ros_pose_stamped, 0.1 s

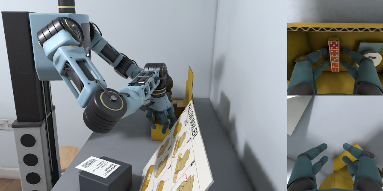R 405 -122 111, 15 10 -98, -57 82 0, 37, tips 19 -27 131, 19 27 131, -19 27 131, -19 -26 131. L 464 38 22, 16 -2 -99, 16 99 0, 37, tips 19 26 131, 19 -27 131, -19 -25 131, -19 26 131. Base. Camera 265 -1012 501, 7 96 -28, 100 -7 0
right_pose: {position: {x: 0.4052, y: -0.1220, z: 0.1111}, orientation: {x: -0.299, y: 0.950, z: 0.025, w: 0.085}}
right_gripper: {position: 0.0371}
right_thumb: {thumb_x: 0.0186, thumb_y: -0.0266, thumb_z: 0.1310}
right_index: {index_x: 0.0186, index_y: 0.0266, index_z: 0.1308}
right_middle: {middle_x: -0.0186, middle_y: 0.0267, middle_z: 0.1311}
right_ring: {ring_x: -0.0186, ring_y: -0.0265, ring_z: 0.1312}
left_pose: {position: {x: 0.4640, y: 0.0378, z: 0.0218}, orientation: {x: 0.082, y: 0.993, z: -0.005, w: 0.079}}
left_gripper: {position: 0.0368}
left_thumb: {thumb_x: 0.0188, thumb_y: 0.0260, thumb_z: 0.1309}
left_index: {index_x: 0.0186, index_y: -0.0270, index_z: 0.1310}
left_middle: {middle_x: -0.0186, middle_y: -0.0250, middle_z: 0.1312}
left_ring: {ring_x: -0.0186, ring_y: 0.0260, ring_z: 0.1308}
base: {forward: 0.0000, left: 0.0000, turn_left: 0.000}

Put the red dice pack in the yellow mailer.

right_gripper: {position: 0.0375}
right_thumb: {thumb_x: 0.0186, thumb_y: -0.0269, thumb_z: 0.1310}
right_index: {index_x: 0.0186, index_y: 0.0268, index_z: 0.1308}
right_middle: {middle_x: -0.0186, middle_y: 0.0268, middle_z: 0.1310}
right_ring: {ring_x: -0.0186, ring_y: -0.0266, ring_z: 0.1311}
left_pose: {position: {x: 0.4635, y: 0.0385, z: 0.0622}, orientation: {x: 0.083, y: 0.996, z: 0.001, w: 0.016}}
left_gripper: {position: 0.0429}
left_thumb: {thumb_x: 0.0188, thumb_y: 0.0273, thumb_z: 0.1309}
left_index: {index_x: 0.0186, index_y: -0.0303, index_z: 0.1309}
left_middle: {middle_x: -0.0186, middle_y: -0.0268, middle_z: 0.1311}
left_ring: {ring_x: -0.0186, ring_y: 0.0264, ring_z: 0.1308}
base: {forward: -0.0003, left: 0.0000, turn_left: 0.000}
